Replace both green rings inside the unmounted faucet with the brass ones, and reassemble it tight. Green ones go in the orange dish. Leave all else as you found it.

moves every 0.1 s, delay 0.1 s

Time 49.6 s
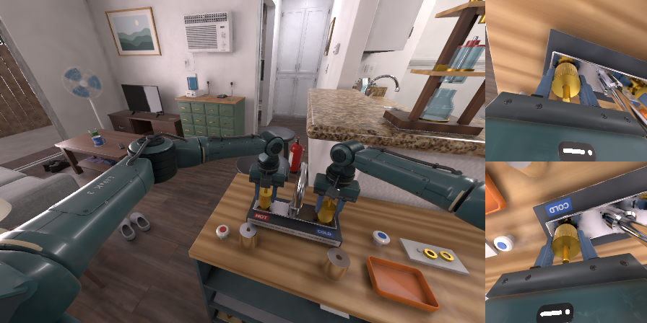C531 R568611345501600499404501528043e599551277 L521610361501600501599500485044e453549326

R500496500501488501500
hold
hold
R500499499500500500500 L500499499500500500500
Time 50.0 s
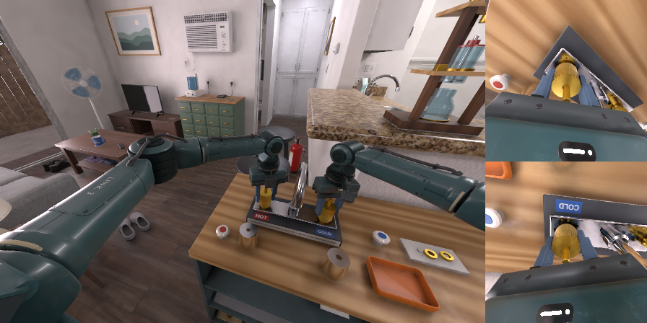C531 R568611345501600499400501499043e599551277 L521610361501600500599499515044e453549326

hold
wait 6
R500500500500500500515 L500500500500500500514
hold
hold
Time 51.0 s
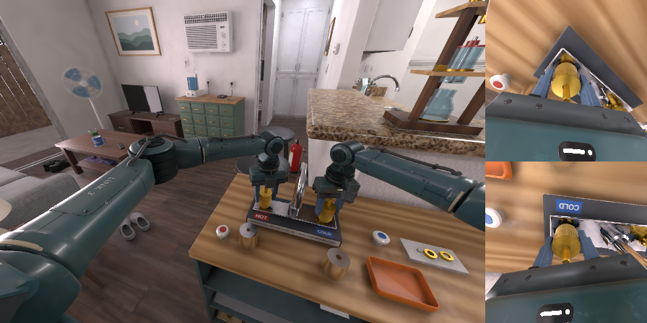C531 R568611345501600499400501499051e599551277 L521610361501600500599499515053e453549327

hold
R500500500500502500500 L500500500500502500500
R500500500501520501500 L500500500500520499500
R499501500501543502500 L500500500500543499500
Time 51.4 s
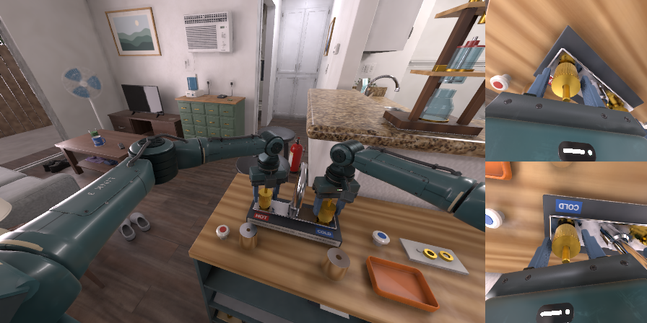C531 R568611345501600499400501502058e599551277 L521610361501600500599499511058e453549327

R500501500500557501500 L499501500500557500500
R500501500499561500500e499499501 L500500500500560500500e502498500
R500500500499562500500 L500500500500561500500
R499499500499562500500 L500499500500562500500
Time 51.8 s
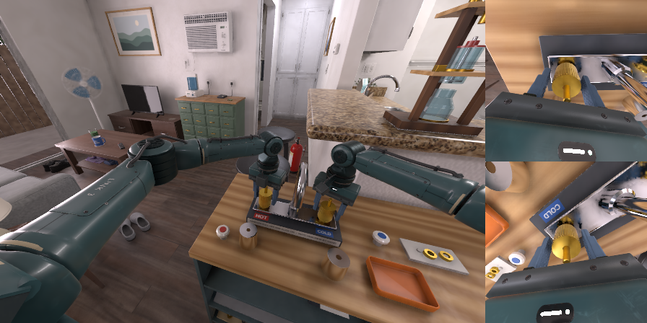C531 R568612345500600500424500565058e599552277 L520610361501600500584499446058e453550327

R499500500499561501500 L500501500500562500500
R500500500500560500500e501499500 L500500500500561499500e501499500
R501500500500561500500 L500500500500561499500
R500499500499561500500 L500499500501561500500
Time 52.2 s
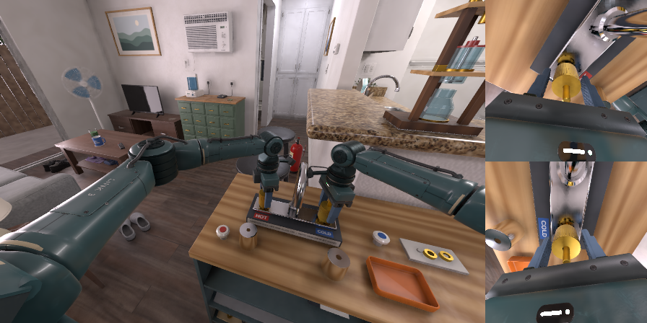C531 R568612345500600500513500599058e599553277 L521610361502600500501500400058e453550326

R500501500499561501500e499500500 L500500500501561500500e499499501
R500501500499561500500 L501500500500561500500
R500500500499562500500 L500500500500562500500
R499500500499562500500 L500501499500562500500
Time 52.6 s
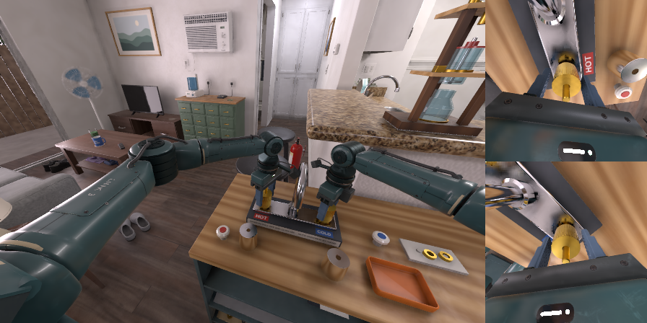C531 R568612345500600500584500554058e599553277 L521611361501600500424501435058e453550327

R500500500500561500500e501499499 L500500500500561499500e499497501
R500500500500561500500 L500499501500561499500
R501499500500561501500 L500499501501561499500
R500499500499560501460 L500500500501560500460
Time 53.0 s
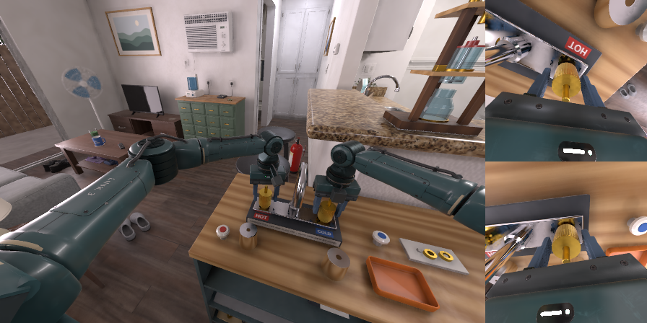C531 R568612345500600500595500469058e599553277 L521610361502600500402502518058e453550327

R500500500499542500460 L500501500500541500460
R499500500500518500460 L500500500500518500460
R500501500500504500460 L500500500500504500460
R500500500500500500490 L500500500500500500490
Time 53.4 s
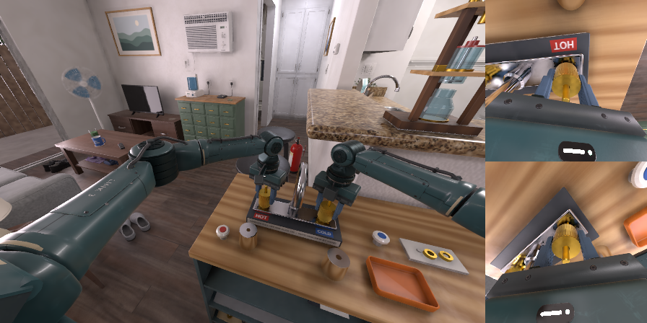C531 R568612345500600500570500428044e599554277 L521610361501600500421501561043e453551326

R500500500500499500490 L500500500500500500490
R500500500500498500490e501496499 L500500500500498500490
R500500500501480500500e501496500 L500500500500480500500e499497500
R500500500501457500500 L500500500500457500500
R500500500501443500500 L500500500500443500500
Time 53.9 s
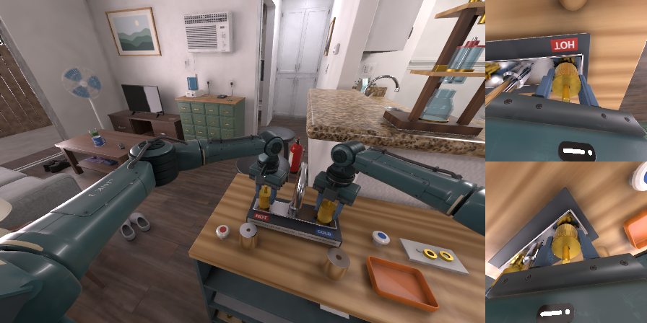C531 R568612345500600500577500436044e599553277 L521610361501600500415501553043e453551327

R500500500501439500500 L500500500500439500500e499498500
R500500500501438500500e502497498 L500500500499438500500
R500500500501439500500 L500500500499438500500
R500500500501439501500 L500500500499439500500
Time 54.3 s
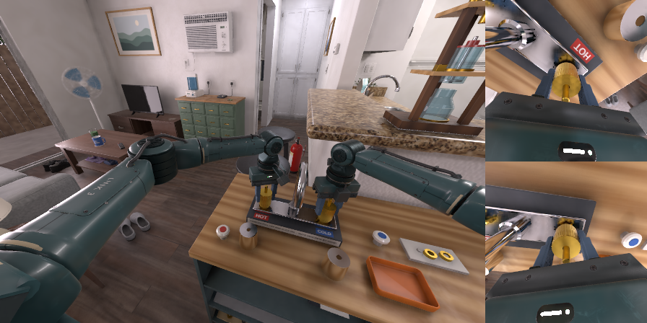C531 R568611345500600499599500514044e599553277 L521610361501600500404501472043e453550327

R500500500501438501500 L500500500499439500500
R500500500501438501500e502498499 L500500500499439500500e499499499
R500500500501439501500 L500500500499438500500
R500500500501439500500 L500500500499439500500
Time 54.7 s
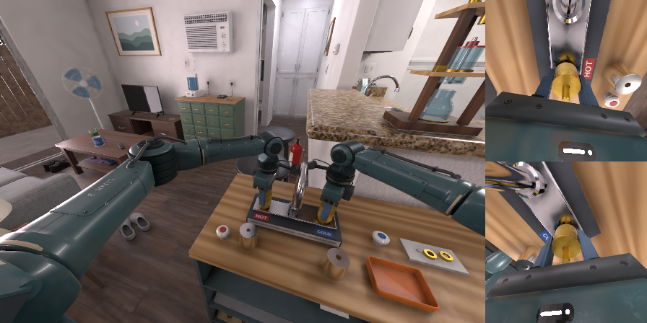C531 R568612345500600499552501586044e599553277 L521610361501600501460501408043e453550327

R500500500501439500500e502499498 L500500500499439500500
R500500500501439500500 L500500500499438500500e501499500
R500500500501438501500 L500499500499438500500
R500500500502438501500 L500499500499438500500
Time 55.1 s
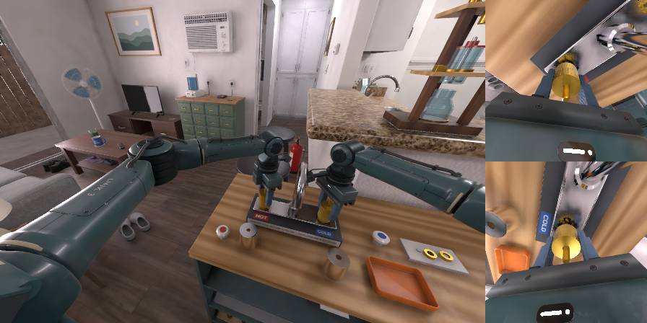C531 R568612345500600499468501595044e599552277 L521610361501600501544500410043e453550327

R500499500502438501500 L500498500499438500500e500497500
R500497500502439501500e503496499 L500497500499439499500
R500496500501440500500 L500496500499440499500
R500496501500458500500 L500496500500458500500
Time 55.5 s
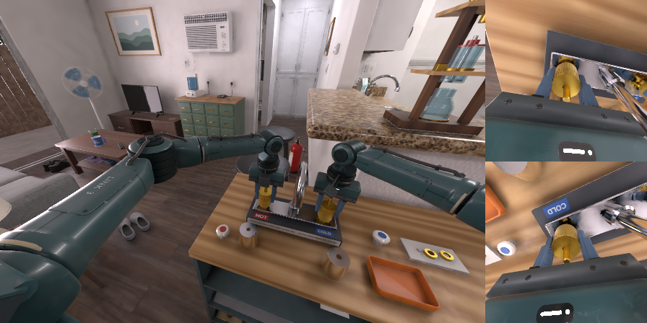C531 R568611345499600500407499536044e600551277 L520609361501600500597499477043e453549327

R500499500500482500500 L500498500500482500500
L501499500
L500499500500500500500
R499499500
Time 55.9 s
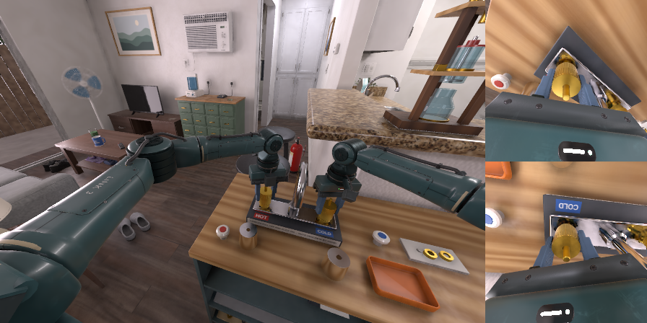C531 R568610345499600500400499499044e599551277 L521609361502600500599498514043e453549327

R499491500 L500492499
R500481500500501500500 L500482500500501500500
R500474500500517500500 L500475500500510500500
R500474500500538500500 L500474500500521500500
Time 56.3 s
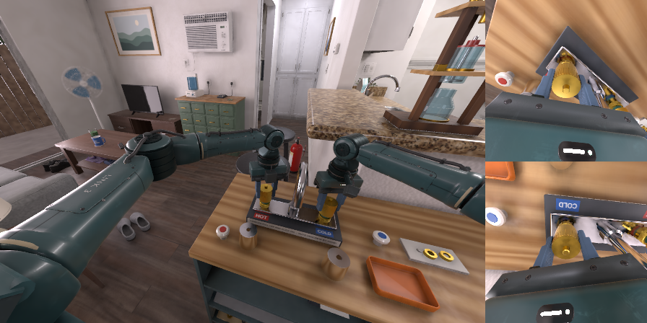C531 R568606345499600500400499502044e600550277 L521604361502600500599498513043e453547327

R500474500499551500500e499485500 L500474500500527500500
R500475499499554500500e499484500 L500474500500528500500
R499475499499554500500e499485499 L500474500500529500500
R500476499499554500500 L499475499500529500500
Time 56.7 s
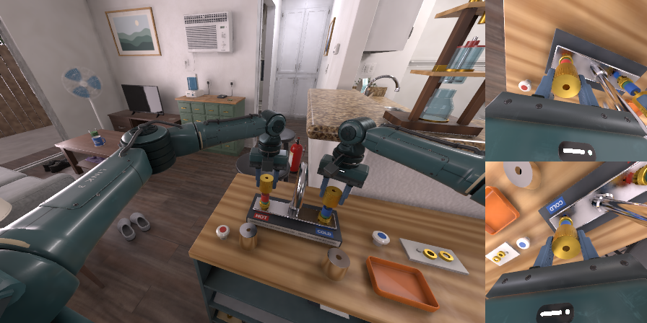C531 R568595345500600500426500567044e599544277 L520594361501600500597499475043e453543326

R513479499500554500500 L489480497500529500500
R528487497500554500500 L476488495500529500500
R538501495500555500500 L467504493500529500500e463502500
R539516495499555500500 L465520493500529500500e462507499
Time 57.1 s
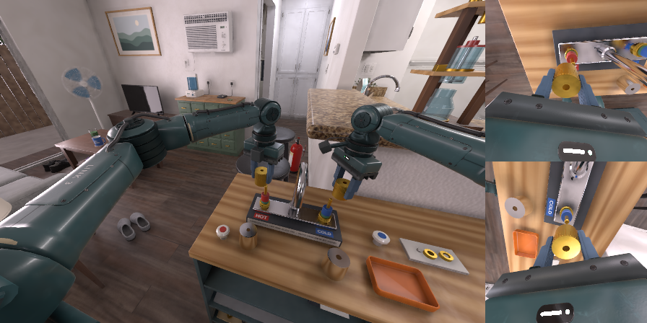C531 R573588344500600500484500599044e602541275 L516587360501600500581499442043e448540326

R536528496499555500500e515510488 L466532492500529500500
R530534497500553501500e513513490 L469535493500528500500
R523539498500537500500 L471536493500519500500
R517542498500516500500 L473539494
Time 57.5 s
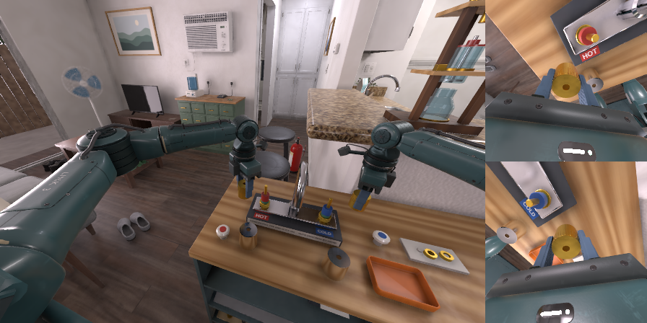C531 R589600342500600500564500577044e608544270 L501599356501600500547500412043e433544325

R511544499 L478542495499502500500
R507544500 L484543496
R503537500 L491535498
R501526500 L496526499e499508499
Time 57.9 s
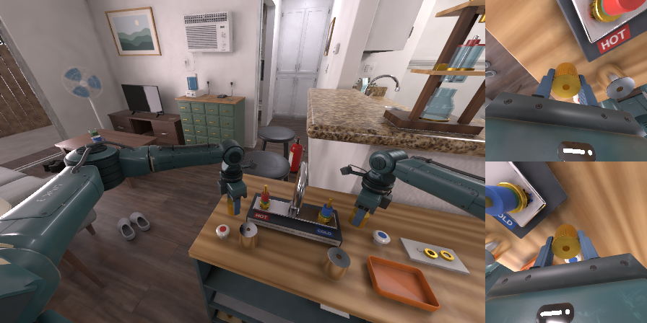C531 R593618342500600500569500572044e609553269 L492617354501600499544499410043e424552323

R499515500 L499515500
R500509500 L500509500
R500505500 L500505500
hold
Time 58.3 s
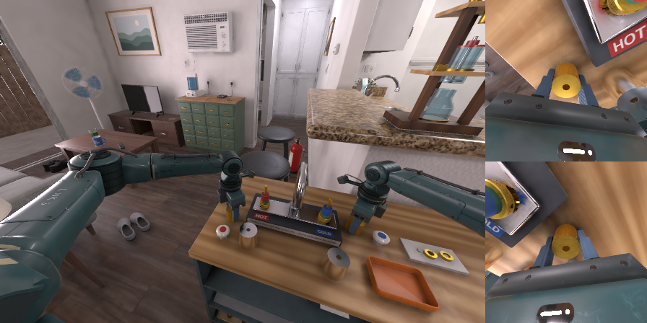C531 R593625342500600500569500573044e608557269 L492623355502600500544499410043e424555323

hold
R500501500500500500514 L500501500500500500515
hold
hold
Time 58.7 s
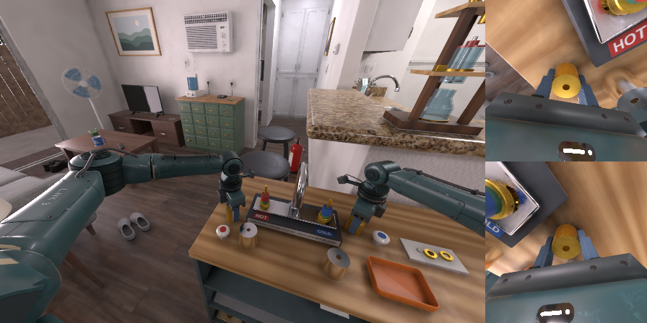C531 R593625342500600500569500573049e608558269 L492623355501600500544499410047e424555323

hold
R500497500 L500497500
R500491500 L500492499
R498481500500502500500 L502482500
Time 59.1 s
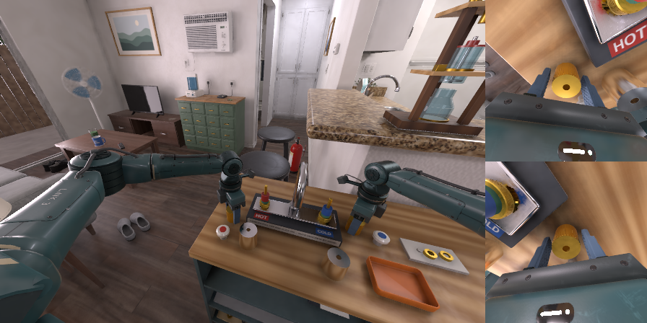C531 R593624342500600500569500573058e608558269 L492623355501600500544499410058e424555323

R496469500500505500500e502483501 L506469501
R493460501500508500488e501479501 L513460503500500500488
R488457501500509500500e499478503 L521459504
R481460502500510500500 L527463505
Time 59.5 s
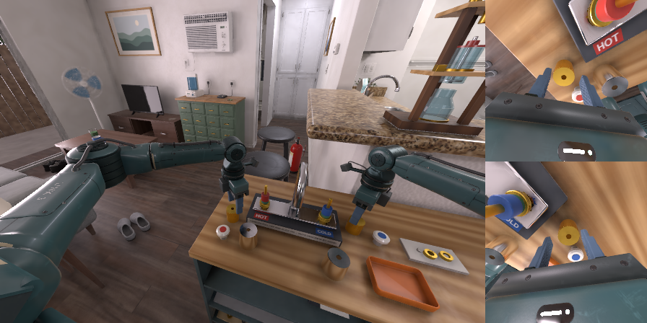C531 R591611342500600500575500567051e609552269 L495610355501600500544499410051e425551324

R474465503500510500500 L531467507
R469469504500510500500 L534470508
R464476504499509501500 L537474508
R463483504499509501500 L537480508e541488502
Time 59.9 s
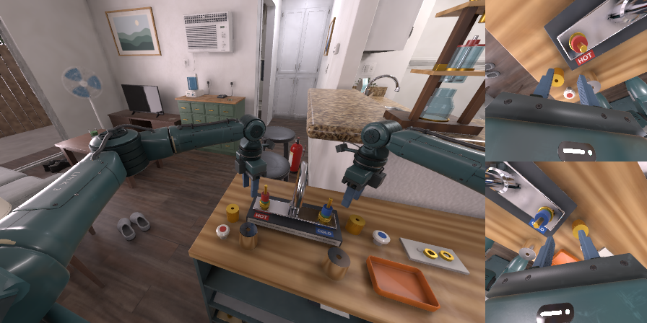C531 R580596344500600500583500555046e606544272 L509596358501600500544499410046e438545326

R467490504500509500500 L532487507e536489500
R476496503500508500500 L524494505
R488500501500505500500 L512499502
hold
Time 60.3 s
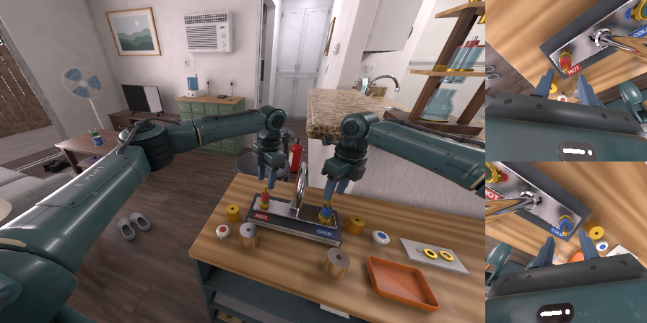C531 R569593345500600500589500546046e600542277 L520592360501600500544499410046e452541326

hold
hold
R501510500 L499510502
R501521500 L499521502
